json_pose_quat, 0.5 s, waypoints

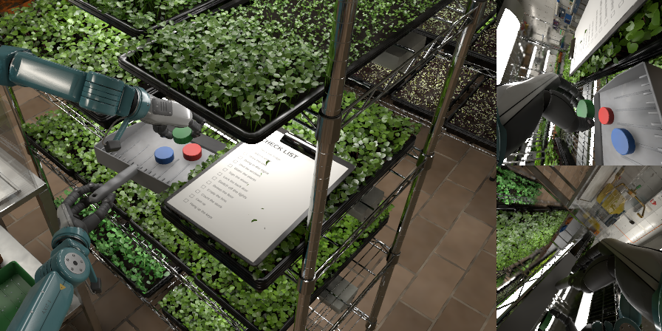R 338 365 43, 61 79 -8, -79 60 -11, 12, tips 15 32 124, 21 56 125, 4 63 126. L 502 482 101, 14 47 -87, -99 4 -14, 37, tips 16 -18 125, 22 -71 125, 4 -70 125. Camera 571 -371 812, 6 72 -69, 100 -8 0
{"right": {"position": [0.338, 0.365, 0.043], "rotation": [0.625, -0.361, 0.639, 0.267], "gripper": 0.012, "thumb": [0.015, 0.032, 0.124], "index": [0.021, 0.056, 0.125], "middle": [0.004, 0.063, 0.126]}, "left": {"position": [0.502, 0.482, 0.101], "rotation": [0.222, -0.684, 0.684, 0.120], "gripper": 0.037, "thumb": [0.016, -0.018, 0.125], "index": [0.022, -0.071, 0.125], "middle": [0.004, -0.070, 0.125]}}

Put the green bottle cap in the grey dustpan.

{"right": {"rotation": [0.625, -0.360, 0.639, 0.268], "gripper": 0.000, "thumb": [0.015, 0.045, 0.121], "index": [0.020, 0.054, 0.123], "middle": [0.004, 0.051, 0.120]}, "left": {"position": [0.449, 0.549, 0.042], "rotation": [0.201, -0.718, 0.646, 0.163], "gripper": 0.023, "thumb": [0.016, -0.029, 0.123], "index": [0.021, -0.064, 0.123], "middle": [0.004, -0.068, 0.124]}}
